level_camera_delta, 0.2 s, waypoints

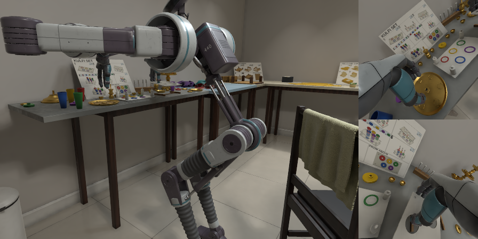R -171 120 1674, 1 100 7, -51 -5 86, 62, tips 22 16 153, 34 98 155, 9 99 154. L -429 113 1304, -1 100 1, 55 2 -84, 57, tips 21 -19 153, 34 -97 154, 9 -97 154. Base. Camera 1047, 0 24 97, 100 0 0

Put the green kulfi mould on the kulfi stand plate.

R489500481499480500485t502530495i499484498m499484496 L469497452499500500501t500501500i500500500m500500500 B500500500
